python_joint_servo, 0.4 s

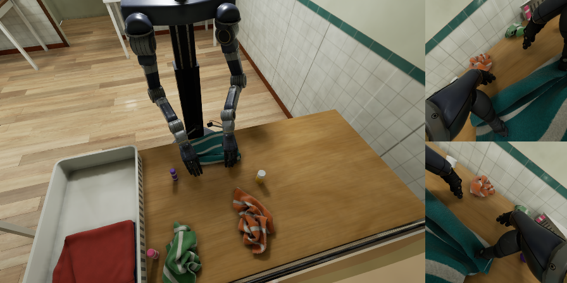R joints 14 4 -28 83 2 -30 7, 535 -85 835, 30 15 -94, 94 13 32, 93, tips 37 -1 124, 21 106 124, 4 107 126, -13 107 121, -28 105 102. L joints 54 17 -86 83 -6 -34 33, 527 82 827, 26 -11 -96, -94 17 -28, 96, tips 6 22 118, 21 -106 124, 4 -106 125, -12 -107 122, -28 -104 102. Torso joints 670. Base. Camera 1045 -127 1733, -58 15 -80, 27 96 -1
right.servo_j([0.252, 0.064, -0.496, 1.447, 0.027, -0.526, 0.127])
right.gripper.move(0.093)
right.move_thumb(0.037, -0.001, 0.124)
right.move_index(0.021, 0.106, 0.124)
right.move_middle(0.004, 0.107, 0.126)
right.move_ring(-0.013, 0.107, 0.121)
right.move_little(-0.028, 0.105, 0.102)
left.servo_j([0.949, 0.290, -1.499, 1.445, -0.108, -0.599, 0.578])
left.gripper.move(0.096)
left.move_thumb(0.006, 0.022, 0.118)
left.move_index(0.021, -0.106, 0.124)
left.move_middle(0.004, -0.106, 0.125)
left.move_ring(-0.012, -0.107, 0.122)
left.move_little(-0.028, -0.104, 0.102)
torso.move(0.670)
base.move(0.000, 0.000, 0.000)

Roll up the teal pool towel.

right.servo_j([0.259, 0.055, -0.494, 1.404, 0.024, -0.491, 0.079])
right.gripper.move(0.096)
right.move_thumb(-0.006, -0.034, 0.108)
right.move_index(0.022, 0.106, 0.125)
right.move_little(-0.028, 0.104, 0.102)
left.servo_j([0.961, 0.265, -1.494, 1.398, -0.160, -0.512, 0.594])
left.gripper.move(0.093)
left.move_thumb(0.020, 0.001, 0.125)
left.move_little(-0.028, -0.104, 0.103)
torso.move(0.668)
base.move(0.000, 0.000, -0.001)
